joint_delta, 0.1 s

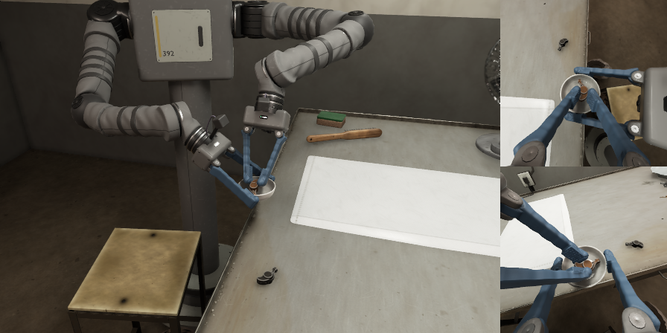R joints 57 5 -60 73 -134 52 -25, 663 196 945, 39 75 -53, 89 -46 0, 83. L joints 93 47 -101 101 -125 64 19, 651 188 966, 48 -22 -85, -42 -91 0, 15. Camera 1461 124 1442, -88 6 -48, 7 100 0

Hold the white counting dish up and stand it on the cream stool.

R500500500502499500501492 L499500500500499499500515
